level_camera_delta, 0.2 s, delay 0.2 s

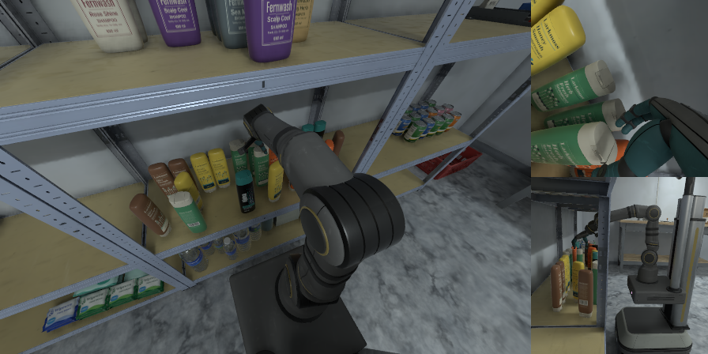R -17 413 514, 30 94 19, -44 -4 90, 57, tips 12 4 105, 17 74 106, 3 73 106. Base. Camera 640, 0 75 66, 100 0 0

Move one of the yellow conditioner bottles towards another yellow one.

R537482442496479527510t501496500i501504500m501506500 B500500500
